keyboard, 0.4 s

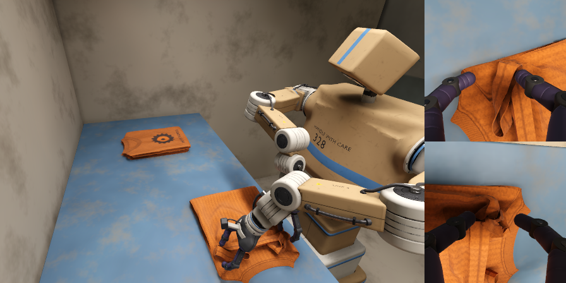R 260 602 520, 8 97 -22, 33 -24 -91, 44, tips 0 -31 146, 0 30 146. L 58 603 442, -46 88 11, -9 -16 98, 45, tips 0 31 146, 0 -31 147. Base. Camera 662, 2 47 88, 100 -4 0

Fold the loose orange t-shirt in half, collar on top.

R> r30 w2 k1 L> d1 r30 s1 k6 l2
